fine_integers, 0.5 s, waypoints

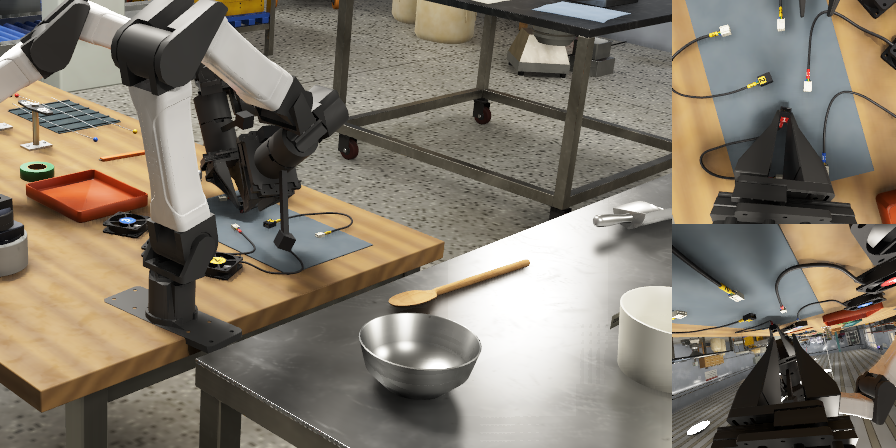R 331 -213 63, 32 74 -60, -91 42 3, 21. L 400 -128 32, -17 -50 -85, -83 54 -15, 13. Camera -933 -1249 682, 76 53 -37, 59 -80 7
33077,-21347,6296,-12176,19419,6496,2140,39951,-12799,3160,12326,-23897,5391,1276

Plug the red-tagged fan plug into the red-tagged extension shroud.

33702,-20148,5943,-12132,19409,6474,2140,39526,-12659,1699,12463,-23944,4872,1194
